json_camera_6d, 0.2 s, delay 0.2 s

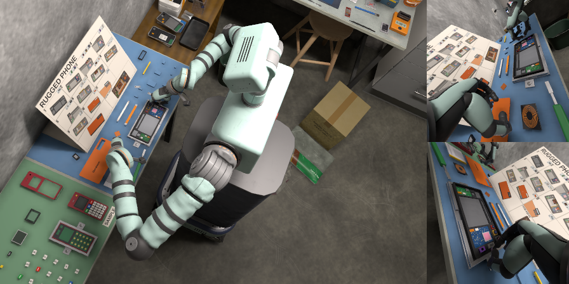R -223 -157 1623, -17 36 92, -98 4 -20, 0, tips 14 29 90, 15 46 92, 6 37 58. L -352 36 1484, -17 36 92, 30 90 -30, 14, tips 14 -21 91, 14 -58 92, 5 -36 62. Base. Camera 2297, 17 -36 -92
{"right": {"position": [-0.223, -0.157, 1.623], "rotation": [0.112, 0.932, -0.344, -0.979, 0.044, -0.198], "gripper": 0.000, "thumb": [0.014, 0.029, 0.090], "index": [0.015, 0.046, 0.092], "middle": [0.006, 0.037, 0.058]}, "left": {"position": [-0.352, 0.036, 1.484], "rotation": [0.939, -0.223, 0.261, 0.299, 0.904, -0.304], "gripper": 0.014, "thumb": [0.014, -0.021, 0.091], "index": [0.014, -0.058, 0.092], "middle": [0.005, -0.036, 0.062]}, "base": [0.000, 0.000, 0.000]}

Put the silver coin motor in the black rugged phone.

{"right": {"position": [-0.267, -0.081, 1.584], "rotation": [-0.240, 0.888, -0.392, -0.956, -0.287, -0.065], "gripper": 0.000, "thumb": [0.015, 0.031, 0.089], "index": [0.016, 0.044, 0.091], "middle": [0.005, 0.037, 0.058]}, "left": {"position": [-0.352, 0.037, 1.484], "rotation": [0.939, -0.223, 0.260, 0.299, 0.905, -0.304], "gripper": 0.014, "thumb": [0.014, -0.021, 0.091], "index": [0.014, -0.058, 0.092], "middle": [0.005, -0.036, 0.062]}, "base": [0.000, 0.000, 0.000]}
